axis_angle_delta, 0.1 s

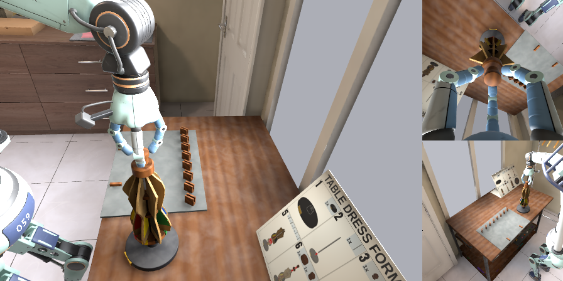R 449 -89 359, 0 1 -100, -18 98 1, 37, tips 0 -27 146, 23 13 146, -23 13 147. Base. Camera 554 -508 717, 8 79 -61, 100 -4 7

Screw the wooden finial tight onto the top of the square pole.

position: 0.1 0.0 -0.1; rotation: 0.00 0.00 1.00 27.0; gripper: 3.2; thumb: 0.0 0.5 0.0; index: -0.4 -0.2 0.0; middle: 0.4 -0.3 0.0
